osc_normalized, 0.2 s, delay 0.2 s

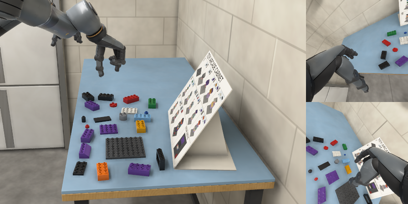R 489 -299 241, 0 0 -100, 100 8 0, 36, tips 17 10 124, 27 81 125, 6 44 75, -13 40 67. L 528 120 248, 0 0 -100, -100 0 0, 96, tips 17 13 122, 29 -106 123, 6 -107 125, -18 -107 121. Base. Camera -115 -1295 617, 57 72 -39, 79 -61 2

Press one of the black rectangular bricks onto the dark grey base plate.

[0.151, 0.199, -0.175, 0.009, -0.003, 0.112, 0.45, 0.000, 0.066, -0.006, -0.009, -0.061, -0.009, 0.000, 0.005, -0.009, 0.000, 0.000, 0.000, 0.000, 0.000, 0.000, 0.000, 0.000, 0.000, -1.00, 0.000, 0.000, 0.000, 0.000, 0.000, 0.000, 0.000, 0.000, 0.000, 0.000, 0.000, 0.000, 0.000, 0.000, 0.000]
